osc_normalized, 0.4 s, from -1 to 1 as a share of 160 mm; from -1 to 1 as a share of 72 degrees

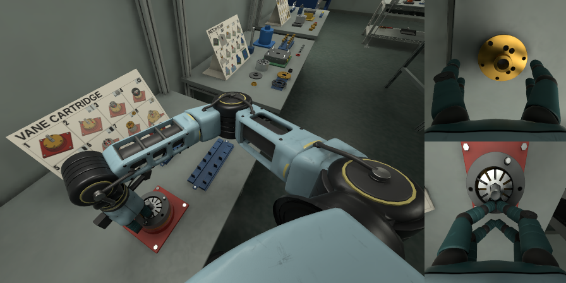R 338 41 106, 0 -1 -100, -91 -41 0, 0, tips 18 -6 131, 19 8 131, -19 6 130, -19 -6 130. L 305 535 47, 1 0 -100, 70 -72 0, 112, tips 18 66 131, 19 -66 132, -19 -66 132, -19 66 131. Base. Camera 116 -43 571, 53 -38 -76, -58 -81 0

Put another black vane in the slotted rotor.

[-0.001, -0.004, -0.048, 0.000, 0.000, 0.000, 1.00, 0.000, 0.000, 0.000, 0.000, 0.000, 0.000, 0.000, 0.000, 0.000, 0.000, 0.000, 0.000, 0.000, 0.000, 0.000, 0.000, 0.000, 0.000, -1.00, 0.000, 0.000, 0.000, 0.000, 0.000, 0.000, 0.000, 0.000, 0.000, 0.000, 0.000, 0.000, 0.000, 0.000, 0.000]
